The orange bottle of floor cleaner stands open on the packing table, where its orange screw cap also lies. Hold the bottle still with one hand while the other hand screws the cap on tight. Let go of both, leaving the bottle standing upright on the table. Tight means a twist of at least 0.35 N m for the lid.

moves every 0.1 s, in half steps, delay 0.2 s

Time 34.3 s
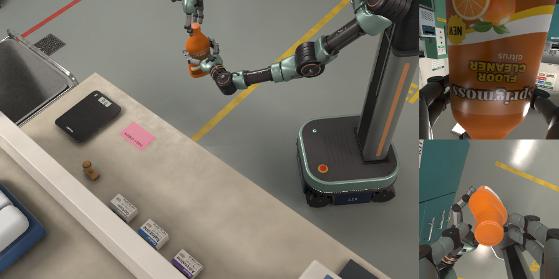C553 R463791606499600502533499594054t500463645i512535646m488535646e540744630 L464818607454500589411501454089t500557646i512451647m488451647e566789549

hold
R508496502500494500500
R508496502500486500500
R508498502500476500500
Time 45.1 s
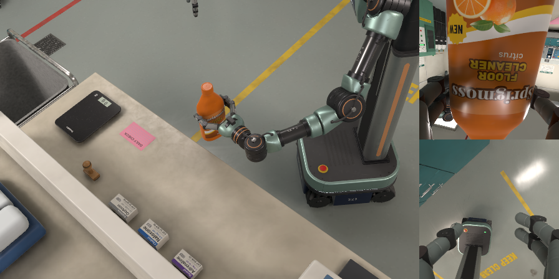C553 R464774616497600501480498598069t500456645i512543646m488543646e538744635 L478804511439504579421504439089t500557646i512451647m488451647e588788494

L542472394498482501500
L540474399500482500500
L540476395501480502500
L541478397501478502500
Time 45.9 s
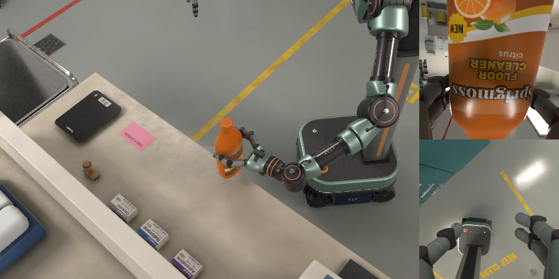C553 R464774616497600501480498598069t500456645i512543646m488543646e538744635 L493797466420504559441504420089t500557646i512451647m488451647e606774474

L544488397499472503500
L545496399500470500500
L544504402500468500500
L541520420500468500500
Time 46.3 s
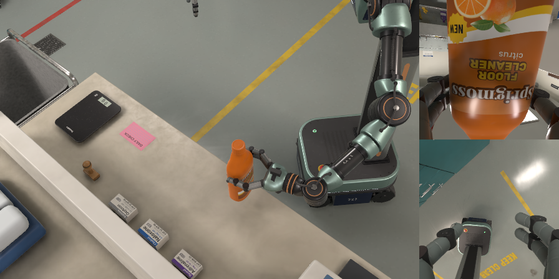C553 R464774616497600501480498598069t500456645i512543646m488543646e538744635 L501795444410504544456503410089t500557646i512451647m488451647e611768470

L535536437500470500500
L524540462500478500500
L513536483498484501500
L506526499498490501500
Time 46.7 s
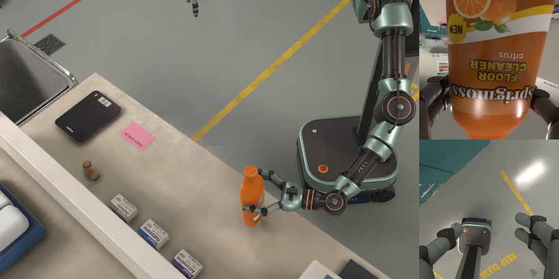C553 R464774616497600501480498598069t500456645i512543646m488543646e538744635 L509801425403504523477504403089t500557646i512451647m488451647e613767469

L504516507500494500500
L504504507
hold
hold
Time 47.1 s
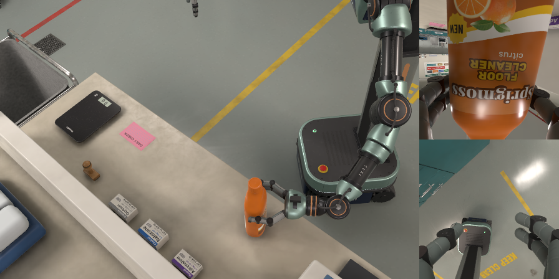C553 R464774616497600501480498598069t500456645i512543646m488543646e538744635 L510808422401504515485504401089t500557646i512451647m488451647e612771471

hold
hold
hold
hold
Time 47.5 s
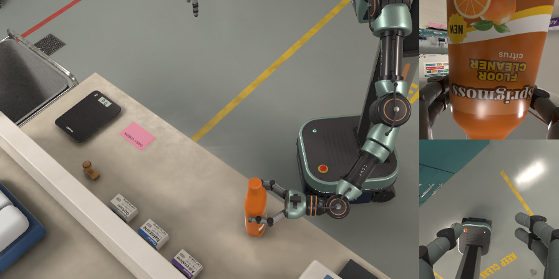C553 R464774616497600501480498598069t500456645i512543646m488543646e538744635 L510808422401504515485504401089t500557646i512451647m488450647e611771472

R503498505
hold
hold
hold
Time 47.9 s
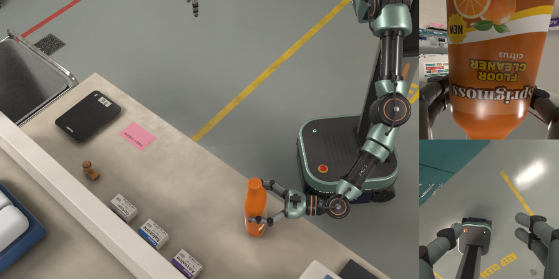C553 R464774616497600501480498598069t500456645i512543646m488543646e538744635 L510808423401504515485504401089t500557646i512451647m488450647e611771472

L504496502t500487501i500510500m500510500
Lt500501500i500500501m500500501
Lt500502500i500499500m500499500
Lt500503500i500498500m500498500
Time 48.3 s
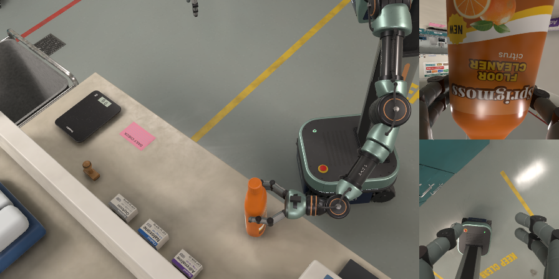C553 R464774616497600501480498598069t500456645i512543646m488543646e538744635 L510808422401504515485504401089t500557646i512451647m488450647e611771472

Lt500503500i500497500m500498500
Lt500506500i500492500m500493500
Lt500509499i500486499m500487499
Lt500506499i500488499m500488499
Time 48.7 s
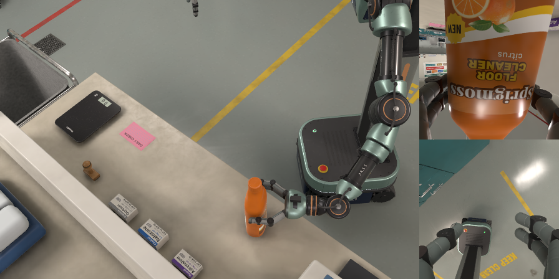C553 R464774617497600501480498598069t500456645i512543646m488543646e538744635 L510808422401504515485504401097t500560646i512447647m488446647e611771472

L503496505i500494500m500493500
Lt500499500m500499500
hold
hold
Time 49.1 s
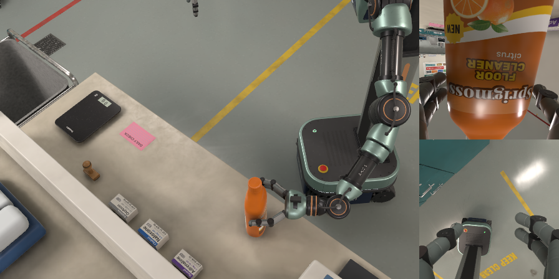C553 R464774616497600501480498598069t500456645i512543646m488543646e538744635 L510808422401504515485504401117t500568645i512434646m488434646e611771472

L513496502t500507500i500493500m500493500
L530492499t500505502i500492500
L554486496t500505501i500493500m500493500
L577482492t500503500
L585480491
